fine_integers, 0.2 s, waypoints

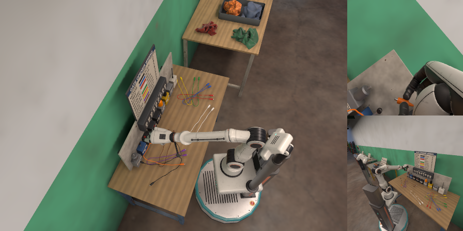R 630 -137 305, 46 -32 -83, 87 0 49, 0, tips 25 52 154, 26 80 156, 9 64 89, -14 61 79, -31 60 72. Base. Camera 426 547 1819, 2 -50 -87, -100 5 -5
63044,-13714,30501,18770,17263,1707,0,2527,5182,15450,2586,7977,15647,916,6433,8863,-1414,6080,7942,-3127,5998,7201,0,0,0

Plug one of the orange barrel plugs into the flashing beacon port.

63113,-14976,33590,20588,13862,3462,0,2616,6275,14940,2785,6879,15050,917,6442,8866,-1476,6052,7969,-3049,5926,7277,-3,-3,1
